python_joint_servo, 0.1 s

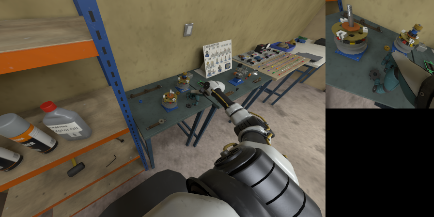R joints 12 60 77 81 -59 -8, 469 -542 37, 2 31 -95, 100 -5 0, 30, tips 16 16 107, 16 78 108, 6 43 74, -10 40 65, -21 39 59. Torso joints 360. Base. Head -31 46. Camera 73 -49 611, 57 -36 -73, -52 -85 1
arm.servo_j([0.207, 1.040, 1.343, 1.416, -1.028, -0.142])
arm.gripper.move(0.030)
arm.move_thumb(0.016, 0.016, 0.107)
arm.move_index(0.016, 0.078, 0.108)
arm.move_middle(0.006, 0.043, 0.074)
arm.move_ring(-0.010, 0.040, 0.065)
arm.move_little(-0.021, 0.039, 0.059)
torso.move(0.360)
base.move(0.000, 0.000, 0.000)
head.move(-0.549, 0.798)

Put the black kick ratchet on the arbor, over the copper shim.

arm.servo_j([0.185, 1.025, 1.335, 1.403, -0.998, -0.132])
